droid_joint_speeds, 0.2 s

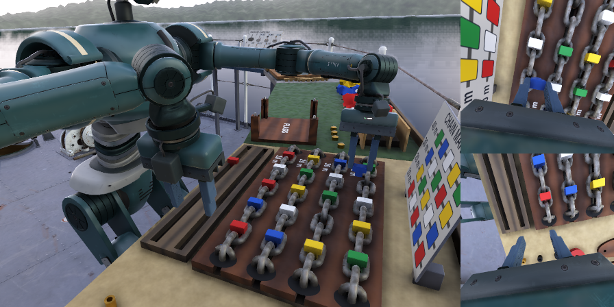R joints 88 75 -78 125 -77 89 -40, 353 -267 134, -1 20 -98, 100 0 -1, 50. L joints 86 19 -84 62 -86 85 -48, 582 78 83, -1 -21 -98, -100 1 1, 29. Torso joints 377. Base. Camera 584 -607 399, -39 82 -41, 91 42 -3

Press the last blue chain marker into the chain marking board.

[0.00, 0.00, 0.00, 0.00, 0.00, 0.00, 0.00, 0.55, -0.04, -0.15, 0.00, -0.53, 0.00, -0.02, -0.38, 0.86, 0.000, 0.000, 0.000, 0.00]
